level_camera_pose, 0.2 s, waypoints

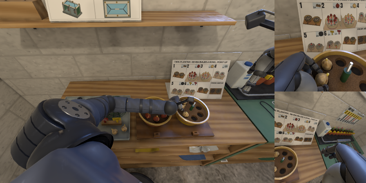R 364 235 269, 0 100 0, 68 0 73, 96, tips 15 -12 123, 21 106 124, 4 106 125, -13 107 122, -28 104 102. L 288 594 414, 62 79 1, 2 0 -100, 15, tips 15 -25 124, 16 -66 125, 6 -45 63, -10 -42 56, -22 -42 51. Base. Head 43 47. Camera 698, 0 73 68, 100 0 0
R591559317500600500568500573096t500500500i500500500m500500500r500500500l500500500 L572649353562579501502500400015t500500500i500500500m500500500r500500500l500500500 B500500500 E500500

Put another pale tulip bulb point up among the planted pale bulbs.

L572649354562579501502500400000t501494499i500506499
